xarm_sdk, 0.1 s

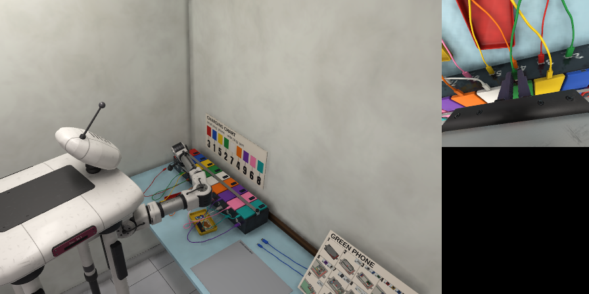R 795 193 120, 30 -5 -95, 18 98 1, 11. Base. Camera -247 -981 1297, 63 57 -53, 68 -73 3
arm.set_servo_cartesian([795.3, 193.2, 119.5, 179.6, 17.8, 169.7])
arm.set_gripper_position(84)
base.move(0.0, 0.0, 0.0)

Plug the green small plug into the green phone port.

arm.set_servo_cartesian([810.0, 188.6, 114.1, 179.7, 17.8, 169.6])
arm.set_gripper_position(0)
base.move(0.0, 0.1, 0.0)
